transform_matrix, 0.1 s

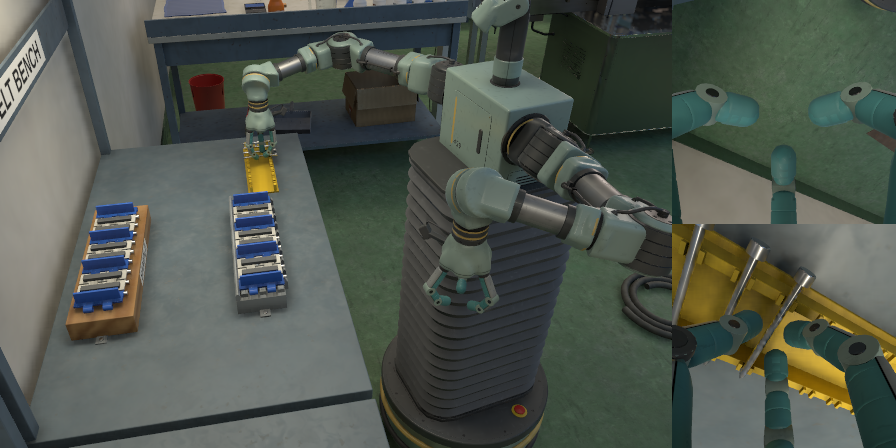R 496 -532 48, 0 0 -100, 17 99 0, 21, tips 0 -25 147, 7 4 147, -22 5 151. L 360 418 192, 0 1 -100, -58 -81 -1, 36, tips 0 26 132, 23 -13 132, -22 -13 132. Base. Camera 847 1094 942, -28 -77 -58, -94 35 -1
right matrix: -0.986 0.169 0.000 0.496 0.169 0.986 0.003 -0.532 0.000 0.003 -1.000 0.048; gripper: 0.021; thumb: 0.000 -0.025 0.147; index: 0.007 0.004 0.147; middle: -0.022 0.005 0.151
left matrix: 0.813 -0.582 0.004 0.360 -0.582 -0.813 0.005 0.418 0.000 -0.006 -1.000 0.192; gripper: 0.036; thumb: 0.000 0.026 0.132; index: 0.023 -0.013 0.132; middle: -0.022 -0.013 0.132
base: 0.000 0.000 0.000

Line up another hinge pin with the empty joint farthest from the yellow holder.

right matrix: -0.985 0.170 0.001 0.495 0.170 0.985 0.003 -0.531 -0.001 0.003 -1.000 0.035; middle: -0.022 0.005 0.152
left matrix: 0.813 -0.582 0.003 0.360 -0.582 -0.813 0.005 0.418 0.000 -0.006 -1.000 0.192; thumb: 0.000 0.027 0.132; middle: -0.022 -0.013 0.133
